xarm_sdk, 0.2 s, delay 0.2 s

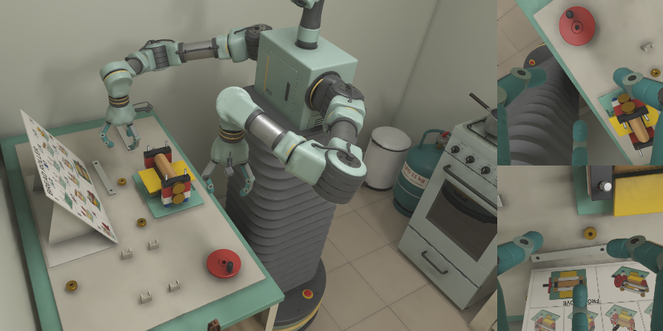R 540 -209 989, -1 0 -100, 59 81 -1, 70, tips 0 -51 146, 33 19 141, -35 20 143. L 400 231 1115, 0 0 -100, 100 -1 0, 78, tips 0 47 146, 40 -24 147, -41 -23 147. Base. Camera 828 930 1847, -44 -64 -63, -86 50 9
right.set_servo_cartesian([540.4, -209.4, 988.8, -179.7, -0.4, 143.6])
right.set_gripper_position(421)
right.move_thumb(0.0, -50.9, 146.5)
right.move_index(33.4, 19.2, 140.7)
right.move_middle(-34.9, 19.9, 142.7)
left.set_servo_cartesian([400.3, 231.2, 1114.9, -179.9, -0.1, 89.5])
left.set_gripper_position(466)
left.move_thumb(0.0, 46.9, 146.4)
left.move_index(40.4, -23.9, 146.8)
left.move_middle(-40.9, -23.5, 146.7)
base.move(0.0, 0.0, 0.0)

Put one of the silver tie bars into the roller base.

right.set_servo_cartesian([592.0, -228.6, 969.7, -180.0, -0.2, 123.7])
right.set_gripper_position(295)
right.move_thumb(0.0, -33.5, 134.4)
right.move_index(27.8, 15.7, 132.3)
right.move_middle(-27.3, 15.9, 132.2)
left.set_servo_cartesian([400.2, 231.2, 1114.8, -179.9, -0.1, 89.5])
left.set_gripper_position(469)
left.move_thumb(0.0, 46.8, 146.4)
left.move_index(40.6, -24.1, 146.9)
left.move_middle(-41.5, -23.7, 146.6)
